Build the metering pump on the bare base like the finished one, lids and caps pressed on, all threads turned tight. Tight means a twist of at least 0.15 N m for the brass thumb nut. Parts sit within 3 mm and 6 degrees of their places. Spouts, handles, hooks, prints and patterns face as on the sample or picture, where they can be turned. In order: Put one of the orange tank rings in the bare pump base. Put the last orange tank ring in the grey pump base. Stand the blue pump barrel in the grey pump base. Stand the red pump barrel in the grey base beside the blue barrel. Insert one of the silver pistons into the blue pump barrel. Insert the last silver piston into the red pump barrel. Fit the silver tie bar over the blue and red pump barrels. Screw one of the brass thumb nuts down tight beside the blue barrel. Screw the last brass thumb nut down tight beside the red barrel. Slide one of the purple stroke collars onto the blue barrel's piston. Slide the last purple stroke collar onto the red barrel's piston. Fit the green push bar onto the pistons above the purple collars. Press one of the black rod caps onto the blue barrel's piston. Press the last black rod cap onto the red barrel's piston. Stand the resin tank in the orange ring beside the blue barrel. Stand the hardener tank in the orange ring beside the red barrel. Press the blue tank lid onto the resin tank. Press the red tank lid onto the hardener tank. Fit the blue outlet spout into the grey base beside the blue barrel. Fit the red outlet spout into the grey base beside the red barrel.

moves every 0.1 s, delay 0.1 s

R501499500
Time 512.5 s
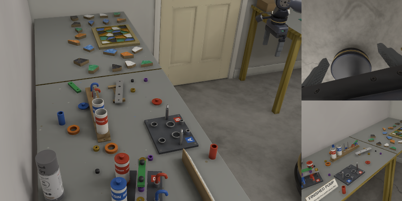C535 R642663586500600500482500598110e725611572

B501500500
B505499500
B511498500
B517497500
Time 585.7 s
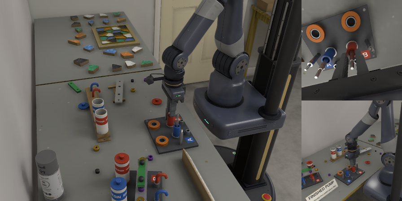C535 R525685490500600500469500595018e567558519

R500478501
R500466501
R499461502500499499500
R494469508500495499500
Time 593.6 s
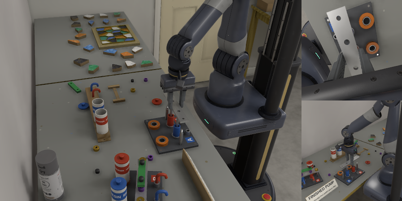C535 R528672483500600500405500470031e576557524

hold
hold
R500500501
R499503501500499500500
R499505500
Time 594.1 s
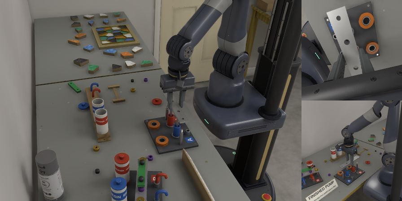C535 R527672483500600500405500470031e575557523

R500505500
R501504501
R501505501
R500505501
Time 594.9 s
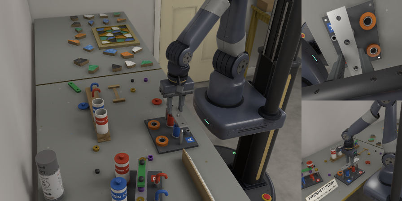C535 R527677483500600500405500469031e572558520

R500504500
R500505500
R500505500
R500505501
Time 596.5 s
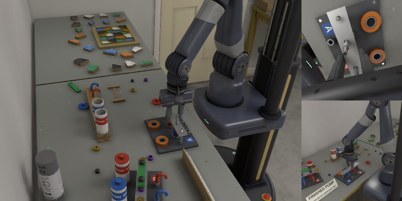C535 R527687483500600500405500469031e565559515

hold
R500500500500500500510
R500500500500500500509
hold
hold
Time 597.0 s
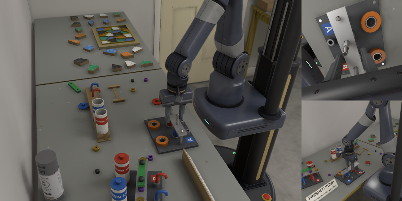C535 R527687482500600500405500469040e565559514

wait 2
R500494501
R499487500
R492476498500504500500
R483469495500508500500
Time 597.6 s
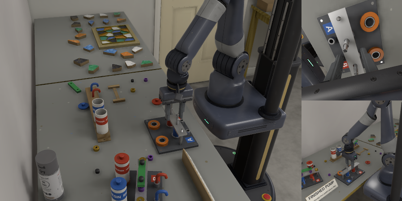C535 R526681482500600500404500471040e568558517

R474476492500510500500
R469490490500510500494
R469500491500511500500
R473504492500513500500
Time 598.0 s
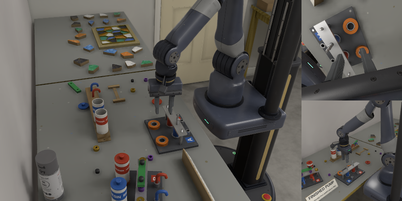C535 R514675478500600500401500487034e564559515

R470508491500515500500
R464510488500517500500
R459511487500518500500
R458512487500518501500
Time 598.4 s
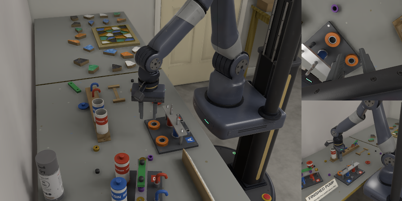C535 R496680472500600500401500515034e551565508

R457513486500519501500
R457512486500518501500
R456511486499518500500
R457511486499519500500
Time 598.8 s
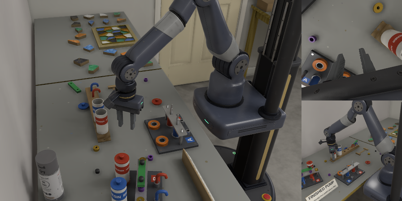C535 R480684466500600500408500538034e536574501

R457512487500519501500
R458512487500518501500
R465511489500516501500
R474511492500513500500
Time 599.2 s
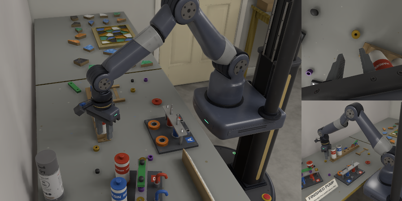C535 R462690459500600500422500562034e524586496

R484514495500507500500
R491517498
R497511500
R500503501499500501500
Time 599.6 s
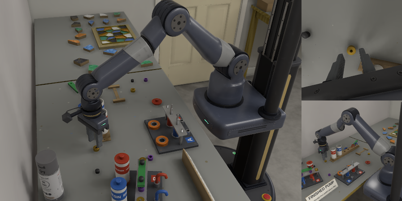C535 R457696458501600501426500567034e519593493

hold
hold
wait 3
R502498501
hold
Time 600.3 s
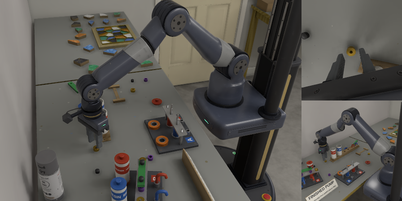C535 R458696458500600500426500567034e519592494

hold
hold
R501505500
R501511500
R501514500
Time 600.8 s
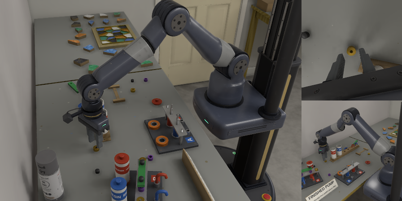C535 R458697458500600500426500567034e519593493

R501512500
R501507501
hold
hold
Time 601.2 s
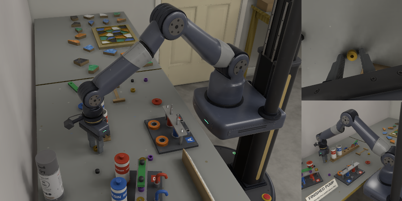C535 R458702458500600500426500567034e518595492

R500499500500500500478
hold
hold
R501499501
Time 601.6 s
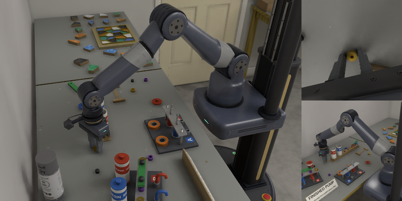C535 R458702457500600500426500567022e518595492

hold
hold
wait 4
R501495501
R501490501
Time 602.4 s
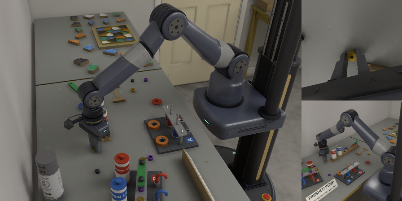C535 R458701457500600500426500567021e518595492

R501483501
R502478501
R512475501
R526476502
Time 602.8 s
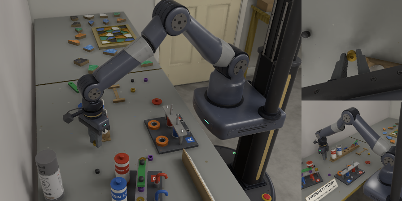C535 R460693458500600500426500567021e522589494

R538480504
R545485504
R548488504
R549489504
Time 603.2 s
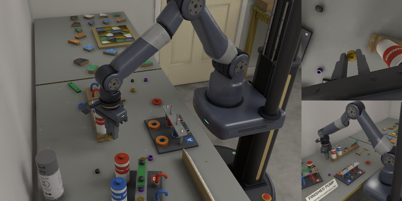C535 R478686459500600500426500567021e534577497

R548488505
R548488505
R549488504
R548489504
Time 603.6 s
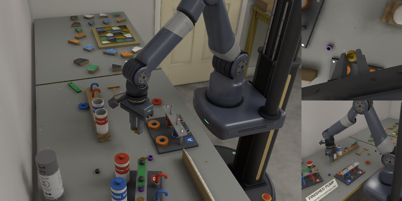C535 R499681461499600500426500567021e549567502

R548489504
R548489505
R549488505
R546490504
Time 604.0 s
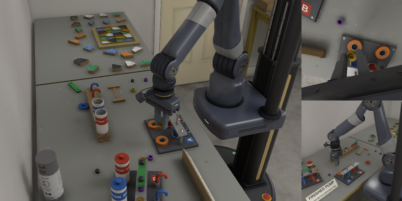C535 R520677464499600500426500567021e563561509

R539498503
R530507503
R516510502
R505509501
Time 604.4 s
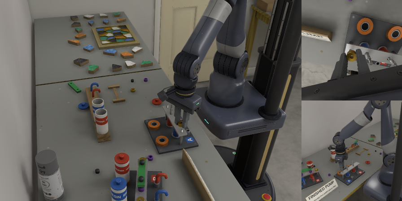C535 R533679465500600500426500567021e569559512

R501506501
R500502501
hold
hold
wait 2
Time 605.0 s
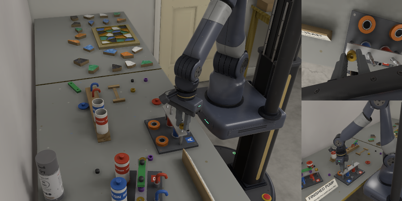C535 R533680465500600500426500567021e568560511

R499500500
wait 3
R500500501
R500502500
R500504500
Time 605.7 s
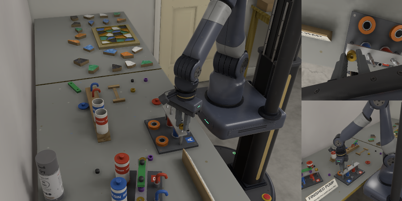C535 R533680465500600500426500567021e568560510

R500505501
R500505501
R500505501
R500505501
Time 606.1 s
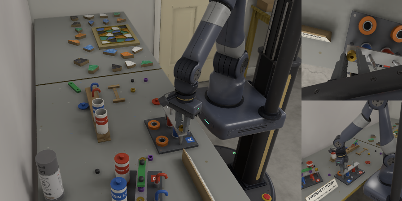C535 R533683465500600500426500567021e566560508

R500505500
R500499501
hold
hold
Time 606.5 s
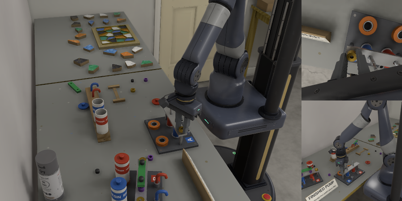C535 R533683465500600500426500567021e566560508

hold
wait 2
R500499501500515500500
R500499501500531500500
R500499500500542500500
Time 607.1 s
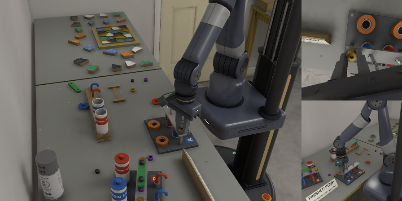C535 R533683465500600500443500582021e566560508

R500499500500548500500
R500500500500551500500
R500500500500552500500
R500500500500551500500
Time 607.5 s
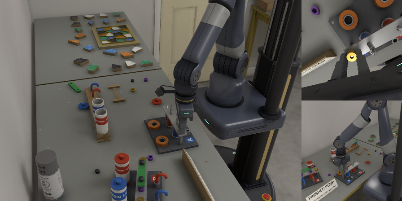C535 R533683465500600500514500599021e566560508

R500500500500551500500
R500500500500552500500
R500500500500552500500
R500500500500551500500
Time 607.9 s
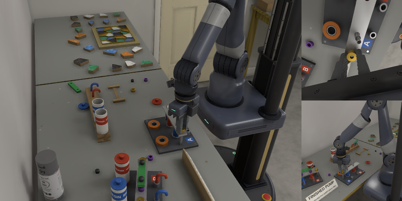C535 R533683465500600500579500561021e566560508

R500500500500552500500
R500500500500552500500
R500500500500551500500
R500500500500545500500
